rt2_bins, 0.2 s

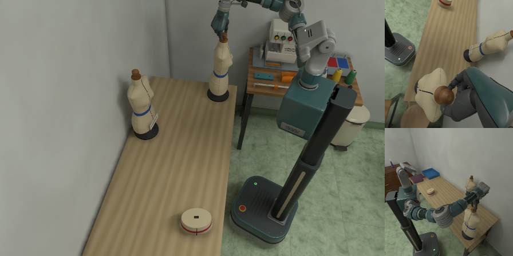R 561 -256 1239, -1 -38 -93, 2 93 -38, 16, tips 14 25 124, 15 68 125, 7 44 66, -10 40 59, -21 39 53. Base. Camera -2 988 2113, 33 -54 -78, -85 -52 0

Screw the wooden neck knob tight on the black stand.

0 129 128 128 129 128 40 252 129 128 128 128 128 128 128 128 127 128 128 128 128 129 127 128 128 128
